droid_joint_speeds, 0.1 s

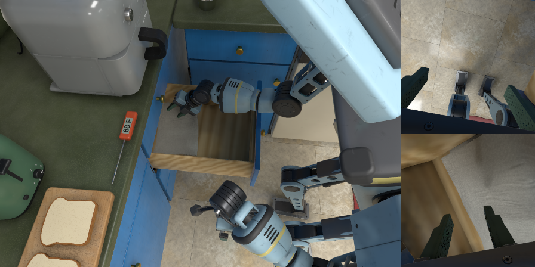R joints 44 -1 14 67 7 -42 78, 616 -316 578, 66 0 -75, -75 12 -65, 45. L joints 33 9 -29 116 12 -115 34, 364 135 685, 0 0 -100, 0 -100 0, 110. Torso joints 387. Camera 376 335 1569, 10 -49 -87, -99 -12 -5

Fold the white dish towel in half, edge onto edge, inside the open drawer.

[-0.40, -0.07, -0.03, 0.93, -0.09, -0.86, 0.00, 0.59, -0.01, 0.00, -0.01, 0.02, -0.01, -0.01, 0.01, 0.00, 0.000]
